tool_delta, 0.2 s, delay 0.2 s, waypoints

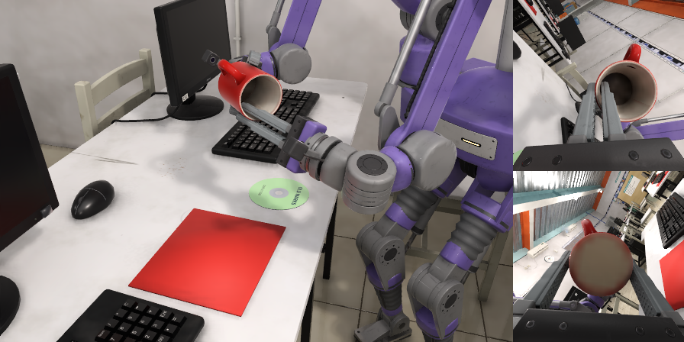R -21 259 771, 0 -20 -98, -37 91 -18, 80. L -17 292 727, -74 -18 65, 38 -90 19, 8. Camera 487, 0 48 88, 100 0 0

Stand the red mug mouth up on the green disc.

R501500453500500499500 L507500485501500501493
